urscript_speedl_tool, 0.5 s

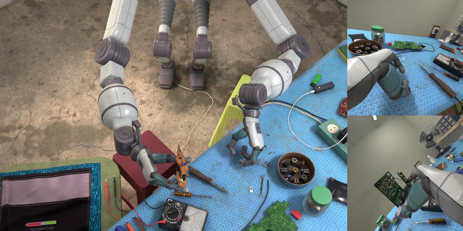R 34 1232 607, 98 5 -18, -16 -20 -97, 69, tips 21 -5 154, 21 119 155, 8 49 133. L 236 1372 740, -54 73 -42, -61 -1 79, 13, tips 25 -35 133, 26 -81 135, 9 -55 93. Camera 1397, 0 83 56, 100 0 0

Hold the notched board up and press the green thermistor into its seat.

speedl(in_tool([0.000, 0.000, 0.000, 0.00, 0.00, 0.00]), a=5) # right
rq_move(139) # right
set_thumb([0.000, 0.000, 0.000]) # right
set_index([0.000, 0.000, 0.000]) # right
set_middle([0.000, 0.000, 0.000]) # right
speedl(in_tool([-0.007, 0.017, 0.004, 0.42, -0.01, -0.43]), a=5) # left
rq_move(228) # left
set_thumb([0.000, 0.000, 0.000]) # left
set_index([0.000, 0.000, 0.000]) # left
set_middle([0.000, 0.000, 0.000]) # left
